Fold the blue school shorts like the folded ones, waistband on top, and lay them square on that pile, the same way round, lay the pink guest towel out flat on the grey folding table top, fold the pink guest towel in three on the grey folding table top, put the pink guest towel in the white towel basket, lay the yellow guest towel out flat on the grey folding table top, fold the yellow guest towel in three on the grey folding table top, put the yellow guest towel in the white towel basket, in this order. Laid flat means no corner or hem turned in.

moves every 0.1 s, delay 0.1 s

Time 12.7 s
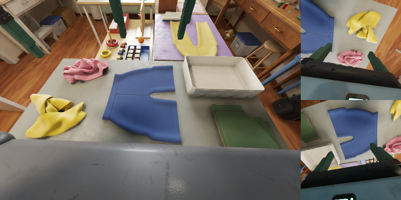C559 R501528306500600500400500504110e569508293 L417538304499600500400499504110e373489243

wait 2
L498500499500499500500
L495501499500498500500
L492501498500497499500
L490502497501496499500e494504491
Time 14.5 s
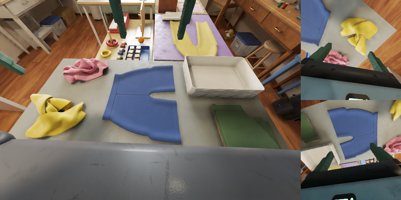C559 R501528306500600500400500504110e569508293 L399551295515599503407515468110e359509225

L506524495498495493500e492532499
L511524497498497493500e494531503
L516523498498498493500e496532508
L521522500497500494500e497534513
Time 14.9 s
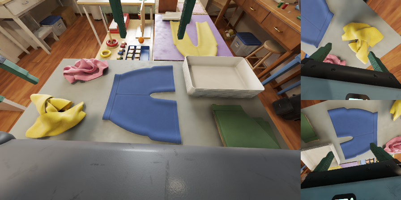C559 R501528306499600500400499504110e569508293 L402562293526597501411524462110e355523225

L525519501498502495500e499532517
Re499500500 L529518502498503495500e501530520
L531515502498504496500e503526523
L536514502498505497500e506523529
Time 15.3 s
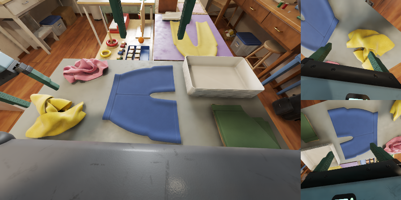C559 R501528306500600500400500504110e569508293 L413570294533594498412530463110e355537231

L537513502499506498500e509519531
L536509501500507500500e509513530
L535507500500507501500e510509530
L534505499500508502500e512505532
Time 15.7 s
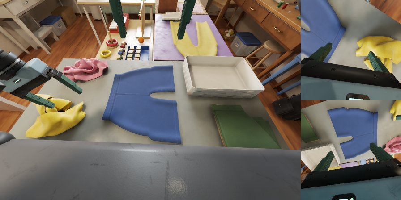C559 R501528306500600500400500504110e569508293 L429575294533594493409530471110e358545244

L532504498501508503500e514501532
L529503497502508504500e514497530
L526502497502508505500e515494529
L524501496502508506500e515491528
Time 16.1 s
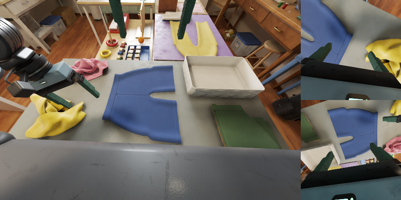C559 R501528306500600500400500504110e569508293 L442576294527596491405525483110e364546258

L521501496503506506500e514489524
L517502496503506506500e515488522
L514501496503506507500e515487521
L512501496503505507500e513486518
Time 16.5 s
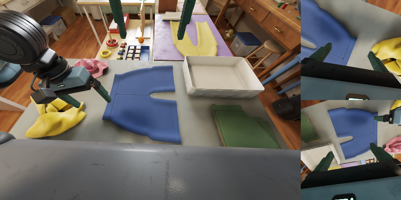C559 R501528306500600500400500504110e569508293 L450577292516598493401516494110e370542269

L509501497503504506500e511487514
L507501498503504506500e512486513
L505501498503504505500e510487510
L504500498503503504500e507489507
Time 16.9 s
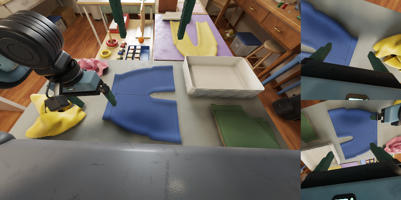C559 R501528306500600500400500504110e569508293 L454578291506600497400506500110e376536276

L503500498502502504500e507492507
L502500499501501503500
L501501500501501502500e504494503
L500500500
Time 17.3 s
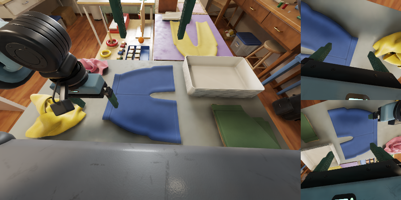C559 R501528306500600500400500504110e569508293 L455578290501600499400501503110e379532279

hold
hold
R500502499500500500460 L500501500500500500460
R503510495500500500460e509499499 L500503500500500500460
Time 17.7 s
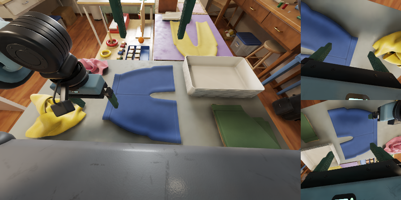C559 R501528306500600500400500504110e569508293 L455577290500600500400500504110e379531279

R506519489500500500460e518497497 L500505500500500500460
R508525485500500500460e522497496 L501507499500500500460
R509529482500500500461e523494494 L501508499500500500466
R510534480e523496494 L500509499
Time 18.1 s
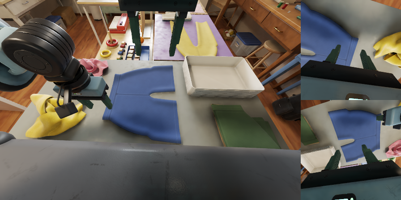C559 R503537301500600500400500504057e575507292 L456580290500600500400500504053e379532279

R511537479e520507498 L500510499
R512539478e518515501 L500510499
R512541477 L500511500
R512541476 L500511500
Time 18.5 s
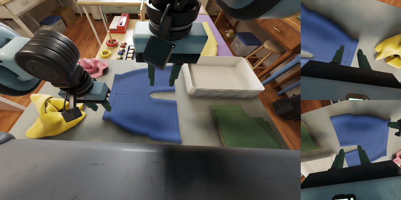C559 R508553292500600501400500504039e584509291 L456584290500600500400500504040e379534279

R512543475 L500512499
R513542475 L501511499
R513541476e511519501 L501511499
R512540477e508523502 L500510499
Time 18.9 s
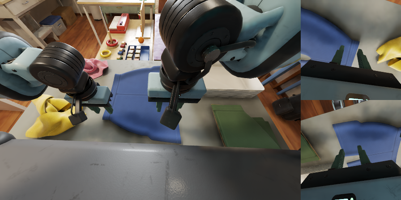C559 R514572281500600500400500504039e590519292 L456589290500600500400500504040e379537279

R511538478e506527502 L500510499e499504500
R510535479e504525502 L500510499e500506500
R509531481e504520501 L500508500
R508527484e502516500 L500507500
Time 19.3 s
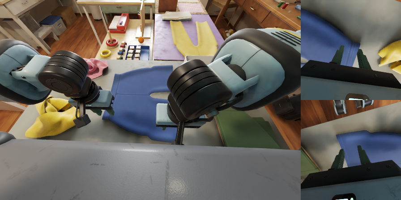C559 R518588272500600500400500504039e593529292 L456593289500600500400500504040e379538279

R507522487 L500506500
R504513493
hold
R500500500 L500500500
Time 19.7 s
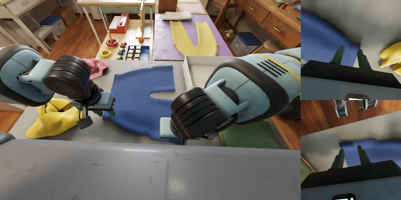C559 R521596267500600500400500504039e594535292 L456596290500600500400500504040e379540279

hold
R500500500 L500501500
R500505500 L501506500
R501511500500499499500 L501511500
R501513500 L501513500
R501512500 L500512501500500501500
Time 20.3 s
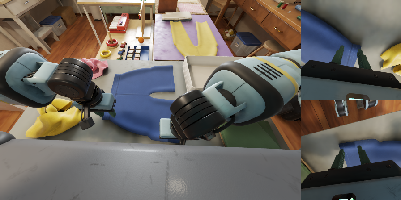C559 R521598267500600500400500503039e594536293 L456598290500600500400500504040e379541279

R501507500 L500508500
hold
R500500500 L500500500
hold
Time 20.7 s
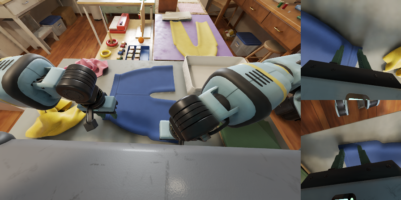C559 R521601267501600500400501503039e594539293 L456602290499600500400499504040e380543280

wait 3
R500501500 L500502500
R500502500 L500503500
R500503500 L500503500
R500503500 L500503500
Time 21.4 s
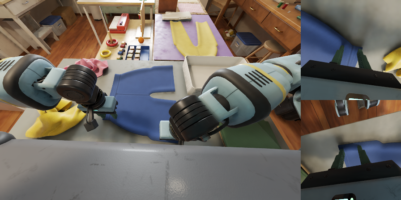C559 R521602267501600500400501503039e594539293 L456602290499600500400499504040e380544280

R500503500 L500503500
R500502500 L500502500
R500502500 L500502500
R500503500 L500503500
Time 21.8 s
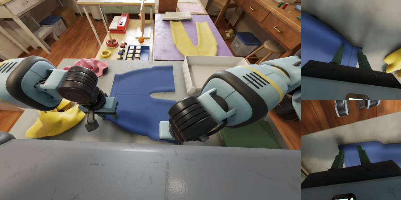C559 R521603267501600500400501503039e594540293 L456603290499600500400499504040e380544280

R500503500 L500503500
R500502500 L500503500
hold
hold
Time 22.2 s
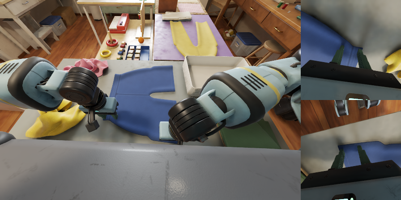C559 R521604267501600500400501503039e594541293 L456604290499600500400499504040e380545280

hold
R500501500
R500502500 L500502500
R500502500
R500503500
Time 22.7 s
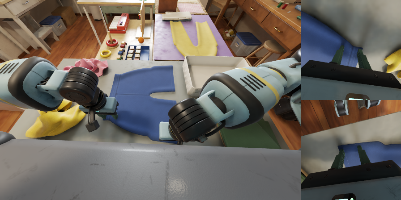C559 R521604267500600500400500503039e594541293 L456604290499600500400499504040e380545280

L500503500
R500502500
hold
hold
L500502500
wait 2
R499503500499500500490 L501502500499500499490
R497503500499500500490 L502503500499500499490
R497502500500500500490 L504503500500500500490
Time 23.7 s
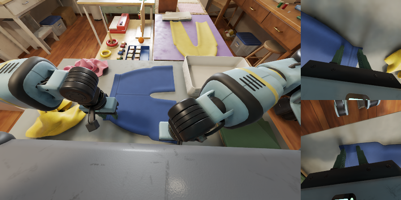C559 R521604267500600500400500503030e594541293 L456604290499600500400499504041e380545280

R496502500500500500490 L505502500
R496503500500500500490 L505502500
R496503500500500500490 L504503499500500499490
R496502501499500500494 L504503499500500499490
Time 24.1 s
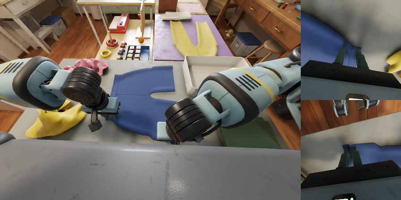C559 R519604267500600500400500503010e592541293 L458604290499600500400499504031e382545282

R495502501499500500495 L505502499499500499490
R496503500 L504503500499500500490
R498503500 L502503500500500500491
L500503500500500500494
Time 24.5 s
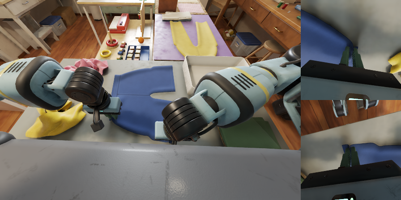C559 R518604267501600500400501503005e590541294 L460604290499600500400499504009e383545283

R499503500500500500490 L499503499
hold
R500502500
hold
L499503499499500500490
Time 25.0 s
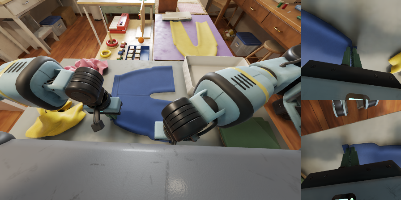C559 R518604267501600500400501503004e590541294 L460604290500600501400500503006e383545283

hold
hold
R500486501 L499494500
R500470503500500501500 L498485501
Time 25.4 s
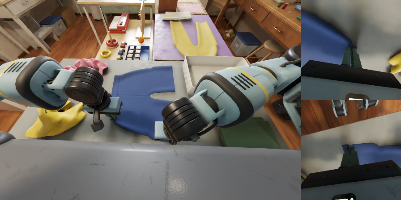C559 R518604267501600500400501503004e590541294 L460604290500600500400500504005e383545283

R500464507 L499480504
R501465510 L500479506
R501466513 L500480508
R501468516 L500481510
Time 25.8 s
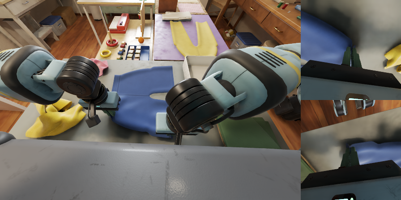C559 R518590270500600500400499503004e592533293 L460596291500600500400500504005e383541283

R501469520e507480495 L500482512e501495502
R501471523e506482495 L500483514e502489502
R501473525 L501484516499500500500
R501475528499500500500 L501484517498500500500
